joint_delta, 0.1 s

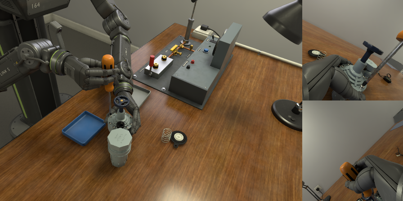R joints 10 27 -3 124 15 -43 100, 572 -213 246, 69 71 -9, 72 -69 4, 11, tips 13 26 104, 21 51 105, 5 48 104, -9 35 47, -18 35 43. L joints 50 -3 -70 57 -1 -12 126, 601 -223 70, 8 -95 -31, -100 -8 -1, 71, tips 11 1 104, 18 -87 105, 3 -79 107, -11 -77 103, -23 -77 90. Torso joints 638. Camera 840 -581 566, -29 69 -67, 87 49 12

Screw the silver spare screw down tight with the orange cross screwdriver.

R502336492521233417540489t500524491i496487495m500493497r500500500l500500500 L504501494498508499503485t502480501i499508502m500514498r501501500l500500500
